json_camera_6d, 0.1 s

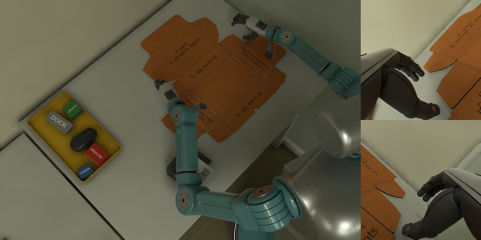R 246 -371 1665, -47 -1 88, -64 -69 -34, 60, tips 15 9 124, 21 84 125, 4 85 125. L -57 -96 1553, -19 7 98, 48 88 3, 61, tips 15 -9 124, 21 -85 125, 4 -85 125. Base. Camera 2180, -1 -40 -92
{"right": {"position": [0.246, -0.371, 1.665], "rotation": [-0.612, 0.725, -0.317, -0.638, -0.689, -0.344], "gripper": 0.060, "thumb": [0.015, 0.009, 0.124], "index": [0.021, 0.084, 0.125], "middle": [0.004, 0.085, 0.125]}, "left": {"position": [-0.057, -0.096, 1.553], "rotation": [0.856, -0.476, 0.202, 0.481, 0.876, 0.028], "gripper": 0.061, "thumb": [0.015, -0.009, 0.124], "index": [0.021, -0.085, 0.125], "middle": [0.004, -0.085, 0.125]}, "base": [0.000, 0.000, 0.000]}

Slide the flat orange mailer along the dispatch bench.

{"right": {"position": [0.246, -0.367, 1.672], "rotation": [-0.612, 0.725, -0.315, -0.639, -0.688, -0.343], "gripper": 0.060, "thumb": [0.015, 0.009, 0.124], "index": [0.021, 0.085, 0.126], "middle": [0.004, 0.084, 0.125]}, "left": {"position": [-0.057, -0.092, 1.561], "rotation": [0.856, -0.476, 0.203, 0.481, 0.876, 0.029], "gripper": 0.061, "thumb": [0.015, -0.009, 0.124], "index": [0.021, -0.085, 0.126], "middle": [0.004, -0.084, 0.125]}, "base": [0.000, 0.000, 0.000]}
